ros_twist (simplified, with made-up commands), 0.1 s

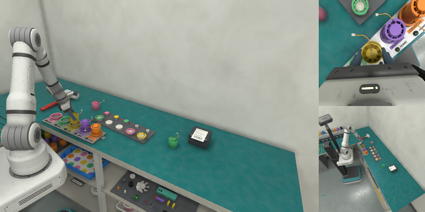R 410 281 82, 32 -15 -93, -43 -90 0, 55. Base. Camera -89 -823 807, 68 55 -48, 66 -75 7

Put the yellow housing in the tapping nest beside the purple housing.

twist: {linear: {x: -0.003, y: -0.003, z: -0.071}, angular: {x: 0.00, y: 0.00, z: 0.00}}
gripper: {position: 0.047}
cmd_vel: {linear: {x: 0.000, y: 0.000}, angular: {z: 0.00}}
